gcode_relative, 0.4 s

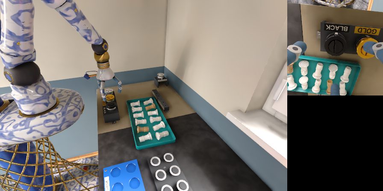R 361 105 953, 1 -1 -100, 28 96 -1, 102, tips 0 -60 147, 51 30 147, -51 29 147. Base. Camera 470 -600 1354, 10 84 -53, 99 -14 -3

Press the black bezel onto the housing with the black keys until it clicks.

G91 G1 X-1.0 Y0.4 Z51.6 A-0.3 B0.1 C0.0 S105.2
